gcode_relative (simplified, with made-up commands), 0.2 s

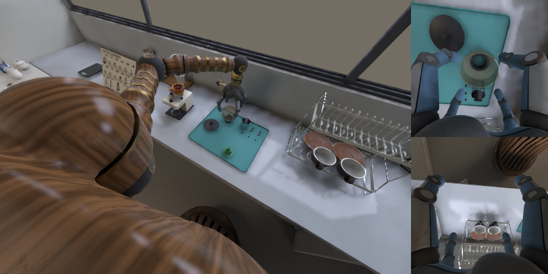R 365 -470 1302, 0 0 -100, 61 79 0, 195, tips 0 -110 179, 109 0 179, 0 109 179, -109 0 179. L 750 296 1012, -1 0 -100, 64 77 0, 122, tips 0 71 179, 71 0 179, 0 -71 179, -71 0 179. Base. Camera 94 40 1649, 47 33 -82, 57 -82 0

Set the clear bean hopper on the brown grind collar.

T2 G91 G1 X0.2 Y0.0 Z-17.0 A0.0 B0.0 C0.0 S122.7
